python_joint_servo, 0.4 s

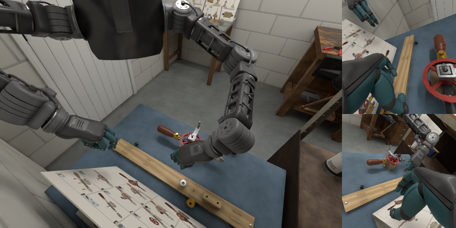R joints 122 46 -134 109 -45 35 132, 486 -125 192, 0 0 -100, 18 98 0, 42, tips 15 18 124, 24 76 125, 6 76 125, -10 40 66. L joints 67 38 -75 75 108 -75 -72, 558 149 90, -3 1 -100, 20 98 0, 29, tips 16 -16 108, 16 -77 108, 6 -43 74, -10 -40 66. Torso joints 420. Base. Camera 785 28 614, -66 16 -73, 23 97 1
right.servo_j([2.137, 0.795, -2.336, 1.905, -0.780, 0.619, 2.307])
right.gripper.move(0.042)
right.move_thumb(0.015, 0.018, 0.124)
right.move_index(0.024, 0.076, 0.125)
right.move_middle(0.006, 0.076, 0.125)
right.move_ring(-0.010, 0.040, 0.066)
left.servo_j([1.177, 0.663, -1.303, 1.307, 1.893, -1.302, -1.257])
left.gripper.move(0.029)
left.move_thumb(0.016, -0.016, 0.108)
left.move_index(0.016, -0.077, 0.108)
left.move_middle(0.006, -0.043, 0.074)
left.move_ring(-0.010, -0.040, 0.066)
torso.move(0.420)
base.move(0.000, 0.000, 0.000)

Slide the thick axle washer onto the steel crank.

right.move_index(0.023, 0.075, 0.125)
right.move_ring(-0.010, 0.041, 0.065)
left.servo_j([1.159, 0.731, -1.342, 1.422, 1.786, -1.030, -0.893])
left.gripper.move(0.018)
left.move_thumb(0.017, -0.025, 0.105)
left.move_index(0.018, -0.067, 0.105)
left.move_middle(0.006, -0.043, 0.073)
left.move_ring(-0.010, -0.040, 0.065)
